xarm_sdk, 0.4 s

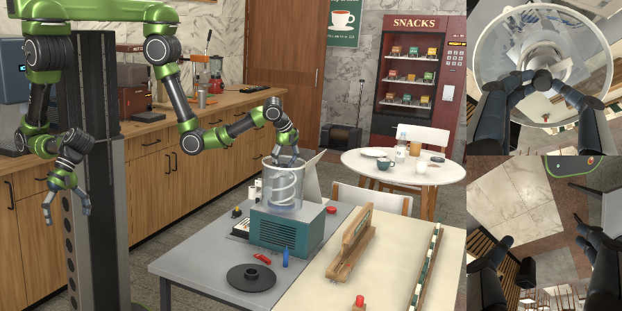R 269 -284 1031, 18 0 -98, 3 100 1, 100, tips 0 -59 145, 12 58 147, -12 58 146. L 494 500 1089, -1 -3 -100, 45 89 -3, 22, tips 0 19 143, 12 -23 146, -12 -19 145. Base. Camera 1527 -825 1623, -68 68 -29, 70 71 3
right.set_servo_cartesian([269.1, -284.1, 1031.4, 179.6, 10.2, 178.2])
right.set_gripper_position(673)
right.move_thumb(0.0, -59.0, 145.5)
right.move_index(11.5, 58.1, 146.7)
right.move_middle(-11.5, 57.7, 146.4)
left.set_servo_cartesian([493.9, 499.9, 1089.4, -178.0, 0.2, 153.3])
left.set_gripper_position(150)
left.move_thumb(0.0, 18.7, 143.4)
left.move_index(11.5, -22.5, 146.4)
left.move_middle(-11.5, -18.6, 145.4)
base.move(0.0, 0.0, 0.0)

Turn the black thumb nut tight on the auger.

right.set_servo_cartesian([268.6, -284.0, 1031.6, 179.7, 10.3, 178.2])
right.set_gripper_position(674)
right.move_thumb(0.0, -59.3, 145.4)
right.move_index(11.5, 57.6, 146.5)
right.move_middle(-11.5, 58.0, 146.4)
left.set_servo_cartesian([491.9, 500.6, 1089.7, -177.9, 0.2, 142.6])
left.set_gripper_position(52)
left.move_thumb(0.0, 1.0, 136.3)
left.move_index(11.5, -2.9, 139.4)
left.move_middle(-11.5, -7.0, 141.1)
